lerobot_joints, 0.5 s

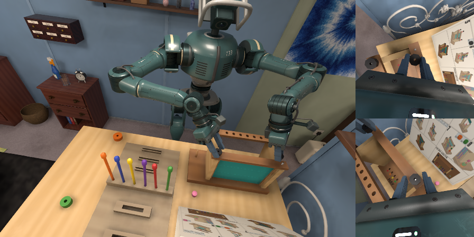R joints 88 43 -87 107 -105 52 21, 536 -65 226, 46 49 -74, 74 -68 1, 39. L joints 101 24 -98 82 76 -93 -77, 577 156 239, 30 30 -91, 72 -70 0, 27. Torso joints 506. Base. Camera 869 -304 719, -71 15 -69, 12 99 9
{"right_j1.pos": 87.7, "right_j2.pos": 43.1, "right_j3.pos": -87.2, "right_j4.pos": 106.7, "right_j5.pos": -105.4, "right_j6.pos": 51.8, "right_j7.pos": 20.5, "right_grip.pos": 35, "left_j1.pos": 101.2, "left_j2.pos": 23.7, "left_j3.pos": -98.3, "left_j4.pos": 82.0, "left_j5.pos": 76.4, "left_j6.pos": -93.3, "left_j7.pos": -77.2, "left_grip.pos": 25, "t1.pos": 506.1, "forward.pos": 0.0, "left.pos": 0.0, "turn_left.pos": 0.0}

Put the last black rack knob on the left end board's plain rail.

{"right_j1.pos": 93.7, "right_j2.pos": 40.0, "right_j3.pos": -87.4, "right_j4.pos": 102.8, "right_j5.pos": -96.5, "right_j6.pos": 59.9, "right_j7.pos": 0.3, "right_grip.pos": 35, "left_j1.pos": 100.8, "left_j2.pos": 23.7, "left_j3.pos": -98.5, "left_j4.pos": 82.0, "left_j5.pos": 76.1, "left_j6.pos": -92.9, "left_j7.pos": -77.0, "left_grip.pos": 0, "t1.pos": 510.6, "forward.pos": 0.0, "left.pos": 0.0, "turn_left.pos": 0.0}
